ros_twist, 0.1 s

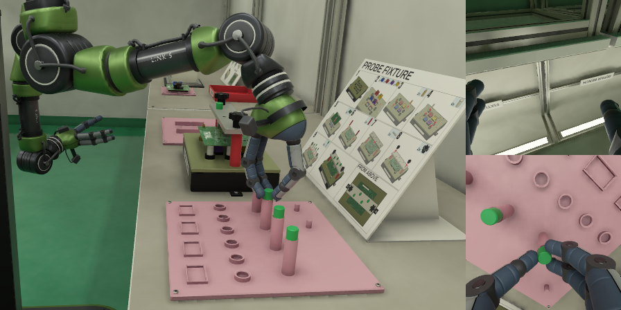R 495 -444 70, -2 2 -100, -71 71 3, 7, tips 0 -14 146, 12 10 147, -12 10 147. L 148 365 -28, 91 27 31, -32 94 14, 126, tips 0 75 145, 12 -74 147, -12 -74 147. Base. Camera 312 -1118 325, 17 95 -28, 99 -16 6

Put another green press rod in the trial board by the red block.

right_twist: {linear: {x: 0.005, y: 0.008, z: 0.055}, angular: {x: 0.00, y: 0.00, z: 0.00}}
right_gripper: {position: 0.000}
right_thumb: {thumb_x: 0.000, thumb_y: 0.000, thumb_z: 0.000}
right_index: {index_x: 0.000, index_y: 0.000, index_z: 0.000}
right_middle: {middle_x: 0.000, middle_y: 0.000, middle_z: 0.000}
left_twist: {linear: {x: 0.000, y: 0.000, z: 0.000}, angular: {x: 0.00, y: 0.00, z: 0.00}}
left_gripper: {position: 0.126}
left_thumb: {thumb_x: 0.000, thumb_y: 0.000, thumb_z: 0.000}
left_index: {index_x: 0.000, index_y: 0.000, index_z: 0.000}
left_middle: {middle_x: 0.000, middle_y: 0.000, middle_z: 0.000}
cmd_vel: {linear: {x: 0.000, y: 0.000}, angular: {z: 0.00}}
